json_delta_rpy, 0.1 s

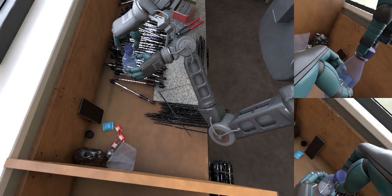R 575 93 295, -2 -1 -100, 97 23 -2, 14, tips 17 26 125, 15 65 126, 7 44 64, -10 42 56. L 574 96 203, 84 -27 -47, -31 -95 0, 42, tips 16 -17 124, 22 -74 125, 4 -74 125, -13 -72 122. Base. Camera 468 478 775, 4 -39 -92, -99 -11 0

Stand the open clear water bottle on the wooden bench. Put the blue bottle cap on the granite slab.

{"right": {"position": {"x": 0.3, "y": 0.3, "z": 1.7}, "rotation": {"roll": -0.1, "pitch": -0.5, "yaw": 10.2}, "grip": 0.01}, "left": {"position": {"x": -0.7, "y": -0.6, "z": 0.4}, "rotation": {"roll": 0.1, "pitch": -0.1, "yaw": -3.8}, "grip": 0.28}}
